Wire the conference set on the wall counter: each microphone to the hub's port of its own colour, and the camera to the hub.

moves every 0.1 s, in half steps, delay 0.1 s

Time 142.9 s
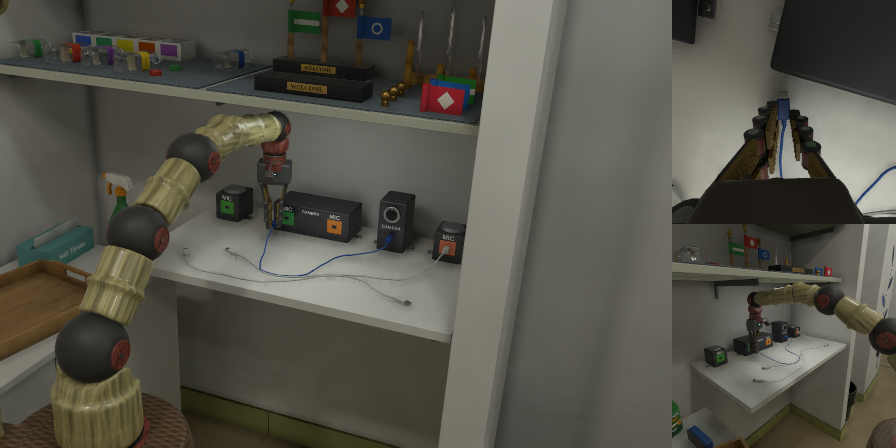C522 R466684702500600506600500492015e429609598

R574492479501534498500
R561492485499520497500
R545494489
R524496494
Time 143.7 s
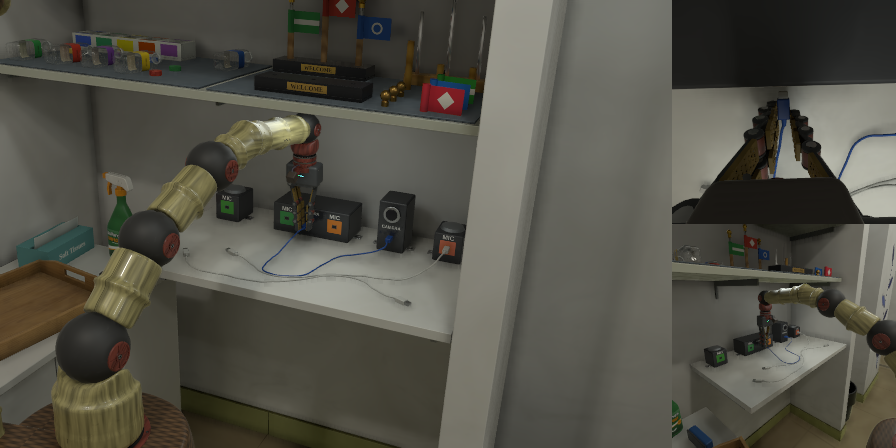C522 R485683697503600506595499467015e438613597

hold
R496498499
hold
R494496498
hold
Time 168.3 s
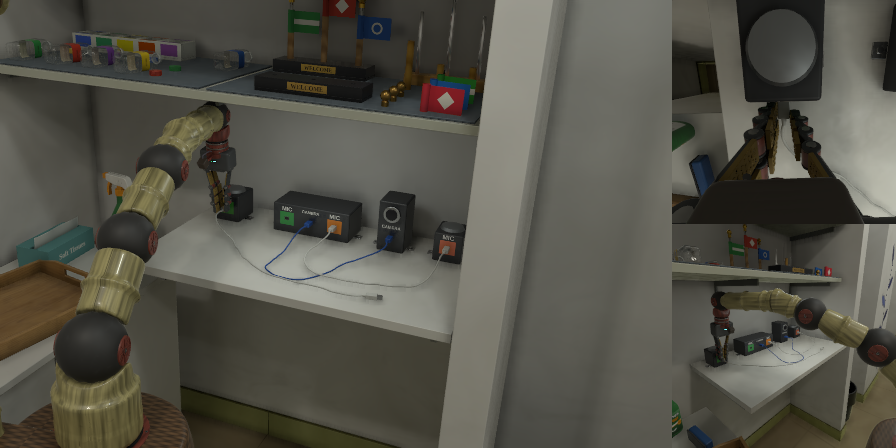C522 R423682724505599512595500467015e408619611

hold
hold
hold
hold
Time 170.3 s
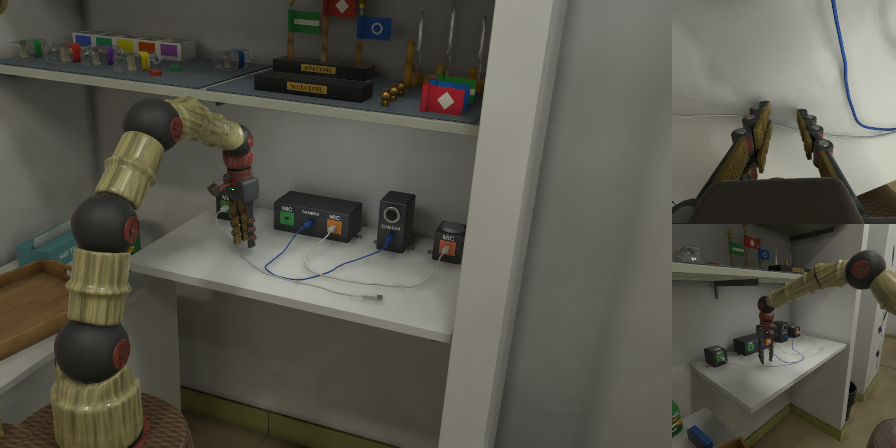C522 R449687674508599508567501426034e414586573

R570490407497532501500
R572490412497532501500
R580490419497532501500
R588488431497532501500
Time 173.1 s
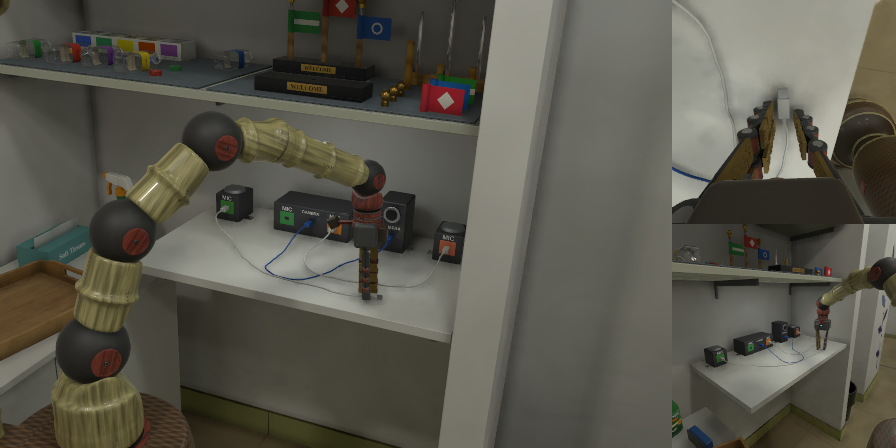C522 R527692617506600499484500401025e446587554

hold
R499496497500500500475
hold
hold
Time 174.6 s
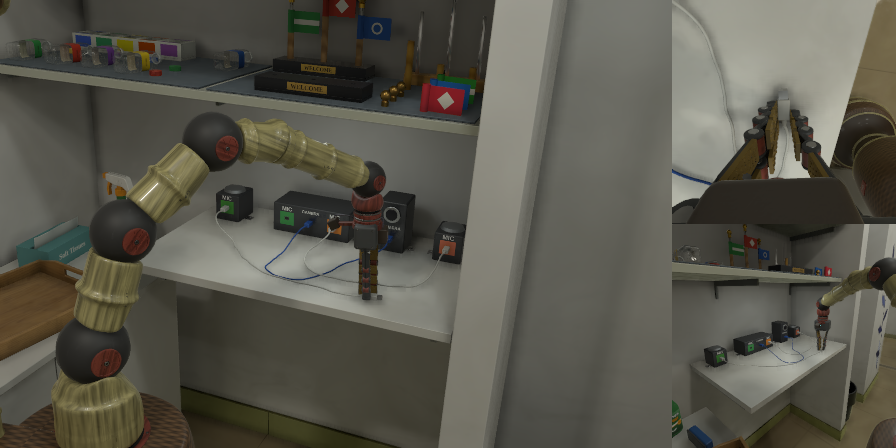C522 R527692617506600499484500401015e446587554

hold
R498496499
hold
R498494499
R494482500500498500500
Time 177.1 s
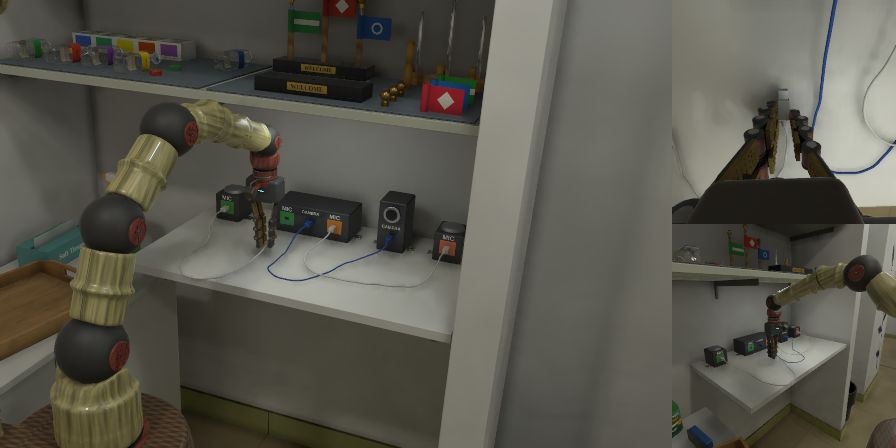C522 R460687675502600505595499467015e422588575

R510500611502500501500
R529480594
R535468571
R534464545
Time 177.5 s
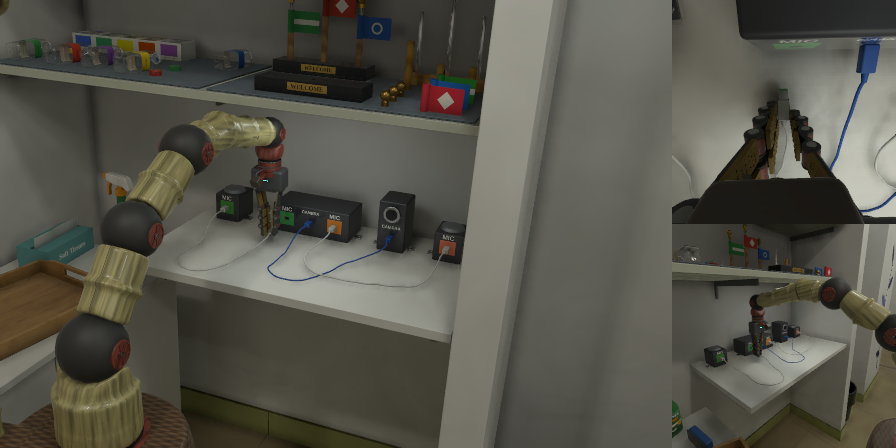C522 R464685699502600505595500468015e427606596

R526474527
R515484512
hold
hold
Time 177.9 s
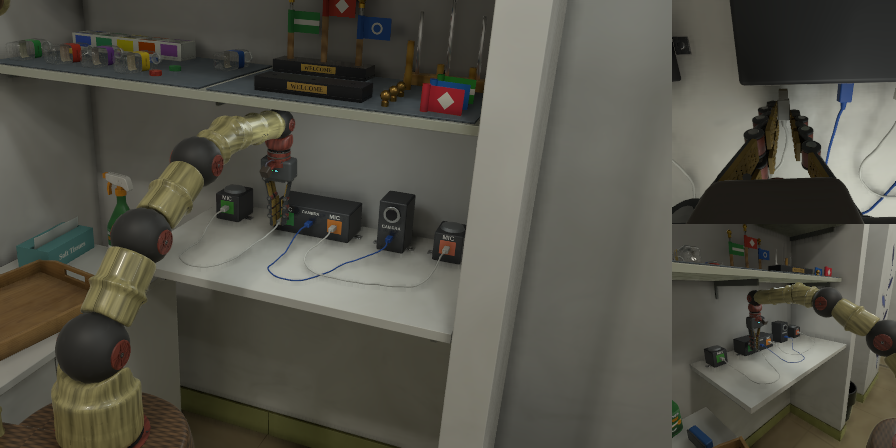C522 R467682703502600506595500468015e429611600

hold
R499498497
hold
R501498498
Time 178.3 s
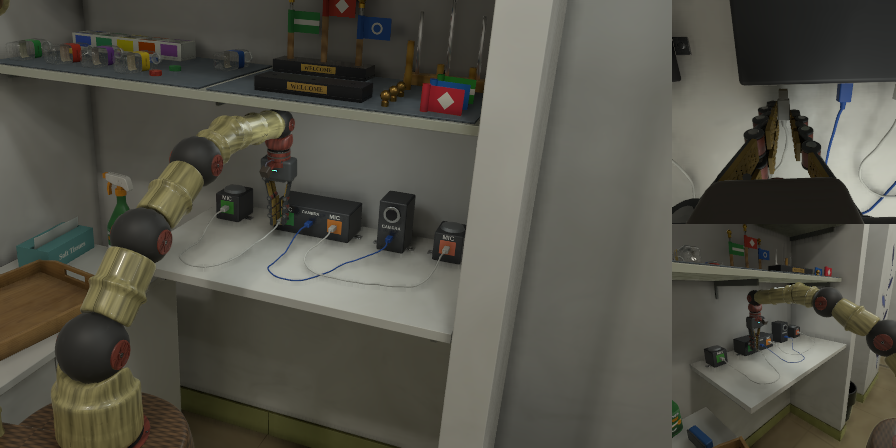C522 R467682703502600506595500467015e429611600

R501498498
hold
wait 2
R503496499
R504498500
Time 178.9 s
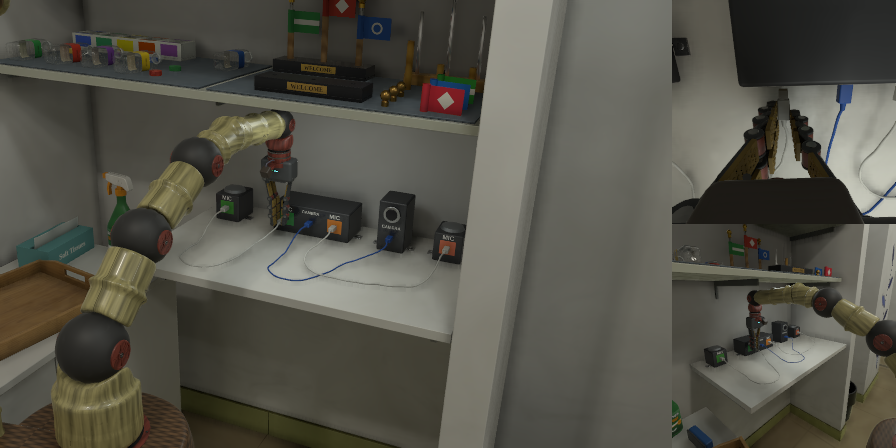C522 R467682704502600506595500467015e429612600

R504498501
R503498503
R502496505
R502496505
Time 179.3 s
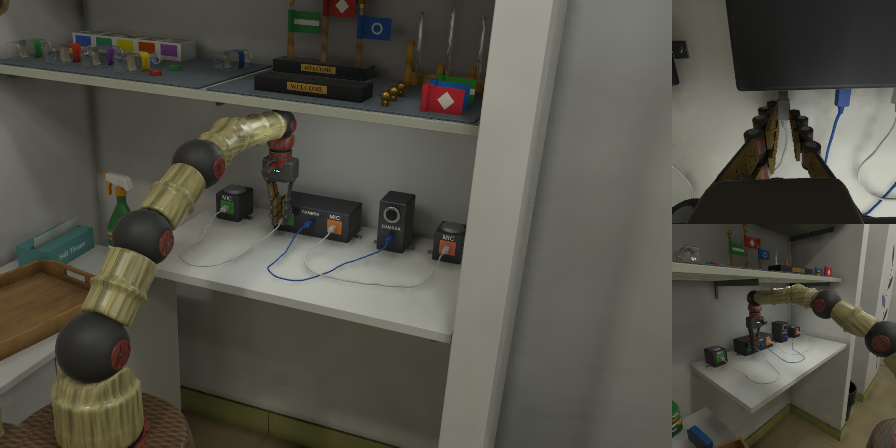C522 R468682704502600506595500467015e430613601

R503496508
R503496508
R503496508
R503496508
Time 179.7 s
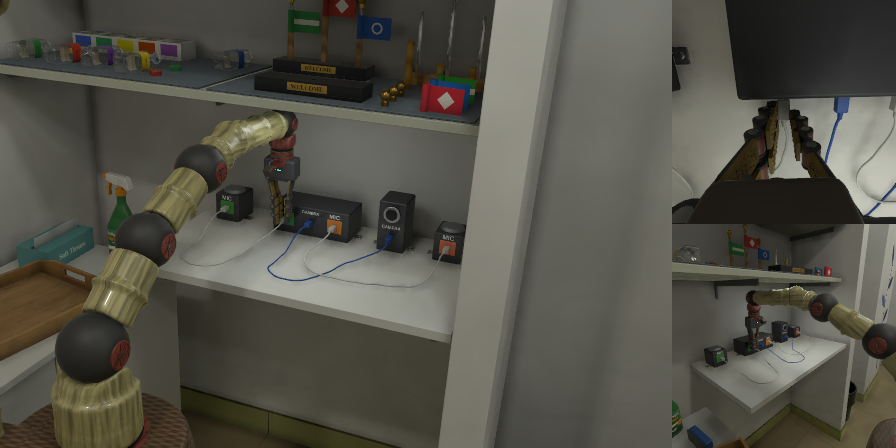C522 R469682706502600505595500467015e431617604

R505496510
R504496512
hold
hold
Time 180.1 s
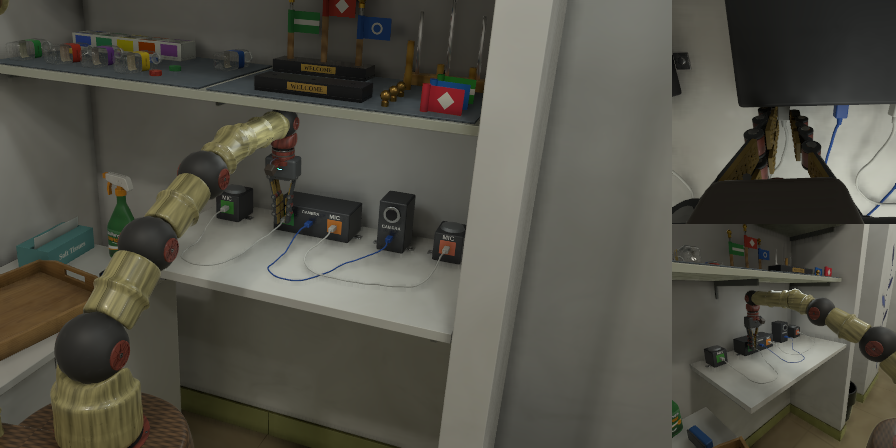C522 R470682708502600505595500467015e432622607

R500496500
R498496495
R498496493
hold
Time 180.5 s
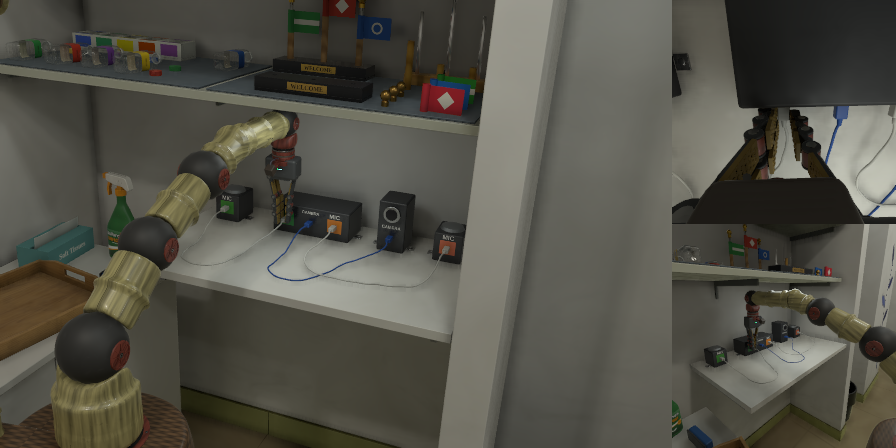C522 R470682708502600505595500467015e432620606

hold
R498496495500500500510
hold
hold
hold
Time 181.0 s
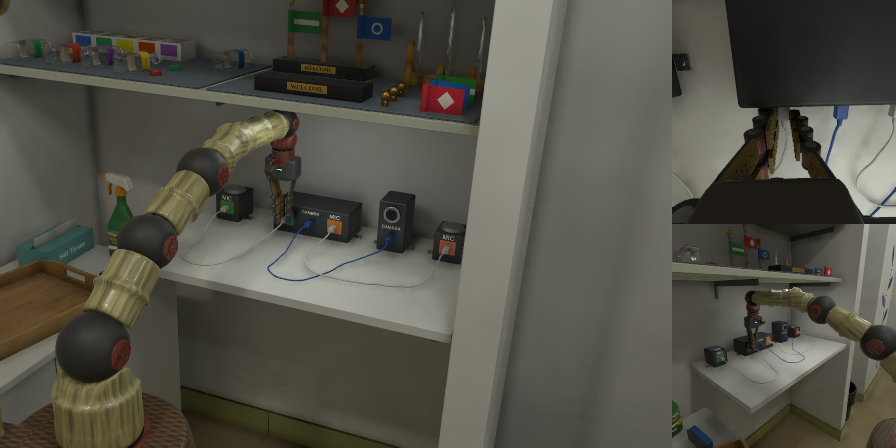C522 R470682708502600506595500467015e431619605

hold
hold
hold
hold
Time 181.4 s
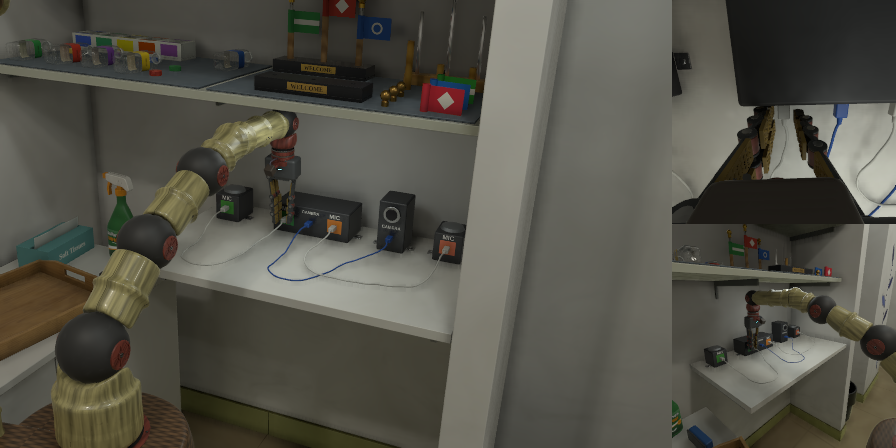C522 R469682708502600506595500467025e431618605

R498494495500500500525
R496482488
R493472480
R491474473
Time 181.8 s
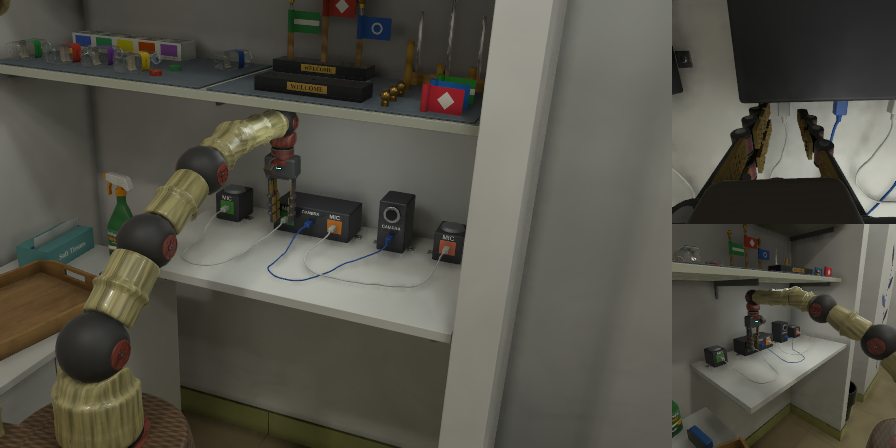C522 R469681707502600506595500467039e431617604

R490484470
R493494480
hold
hold
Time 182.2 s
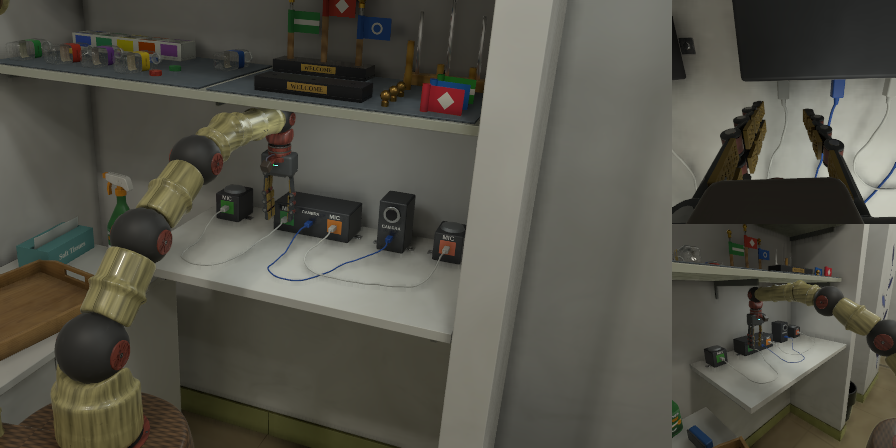C522 R467678703502600506595500467050e429610599

hold
hold
hold
R500494496
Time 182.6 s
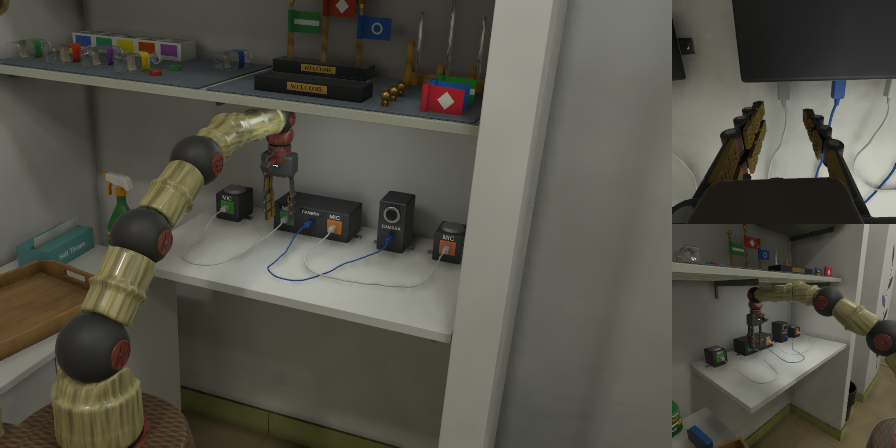C522 R468678703502600506595500467050e429611599

R500494496
R500494496
hold
hold
hold
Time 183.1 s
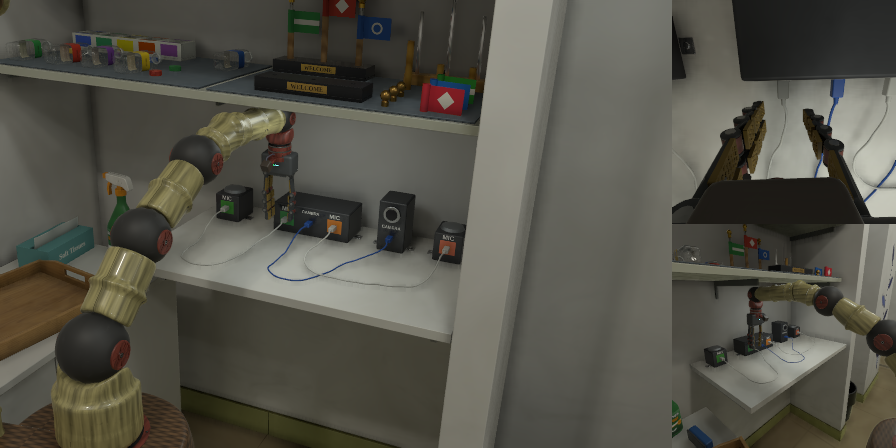C522 R468678702502600506595500467050e429610599

B493501500
B479503500
B464506500
B453508500
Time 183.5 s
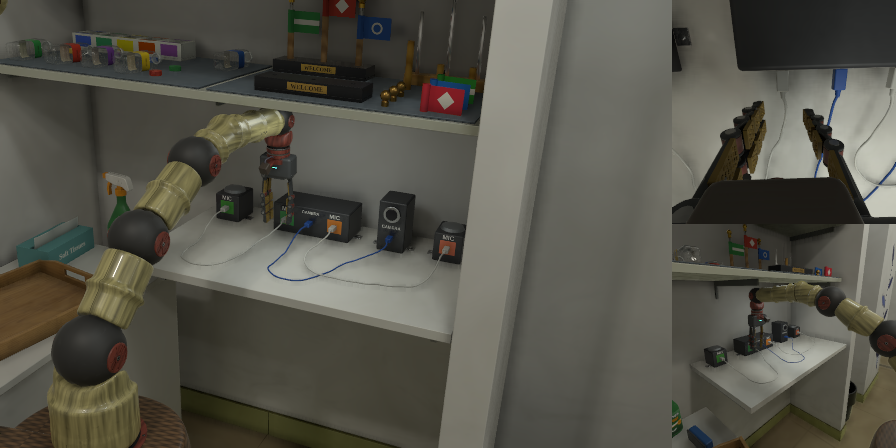C522 R466679698502600505595500467050e428610595

B446509499
B445509499
B450508500
B460506500
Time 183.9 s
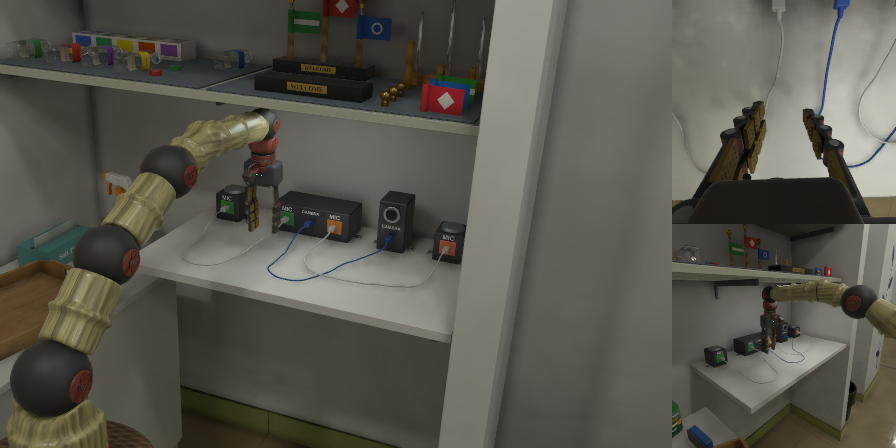C522 R458677675502600506594500467050e421610575

B474504500
hold
hold
hold
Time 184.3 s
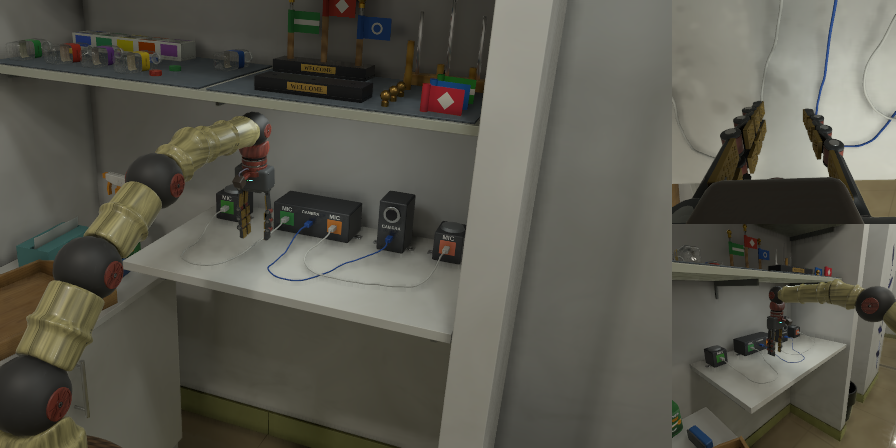C522 R455678667502600506595500467050e417611565

hold
hold
hold
hold
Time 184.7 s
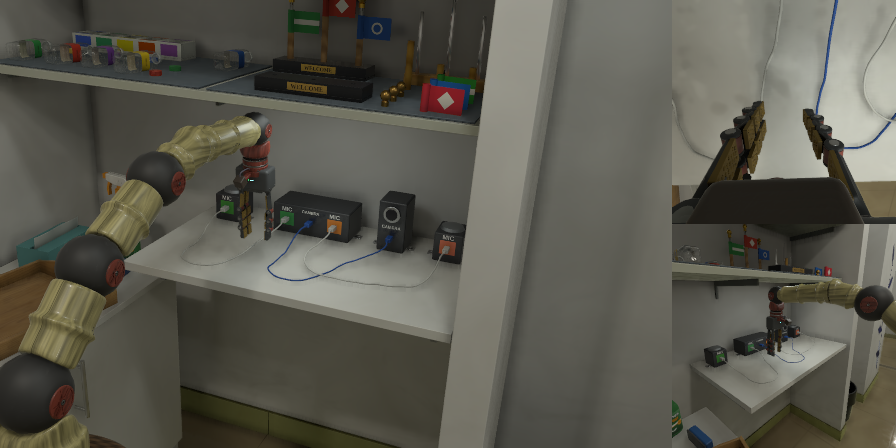C522 R455677667502600506594500467050e417610564

hold
hold
hold
hold
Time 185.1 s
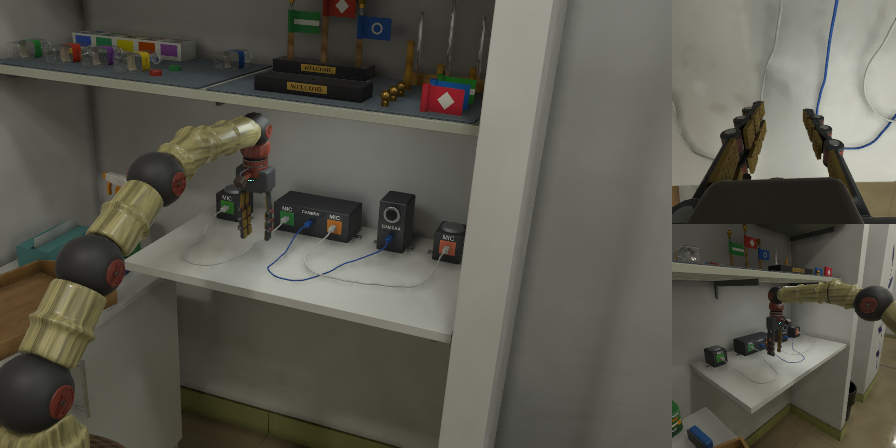C522 R455678667502600506594500467050e417610564

hold
R499498497
hold
hold
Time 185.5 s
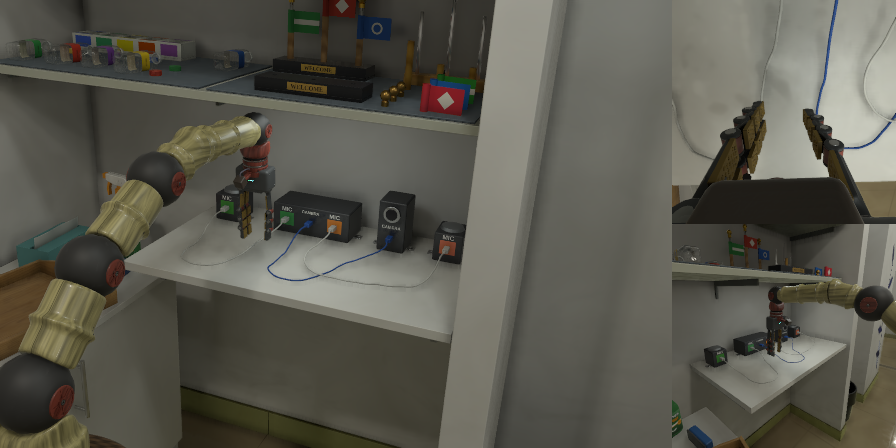C522 R455678667502600506594500467050e417610564

hold
hold
hold
hold
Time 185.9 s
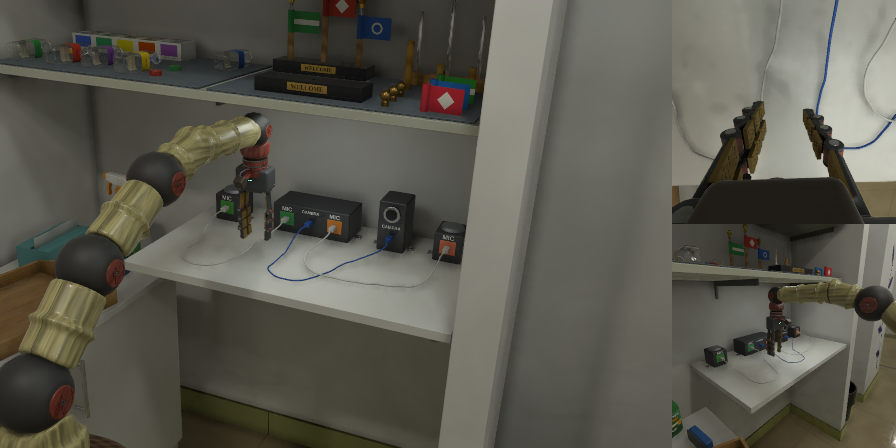C522 R455678667502600506594500467050e417610564

done
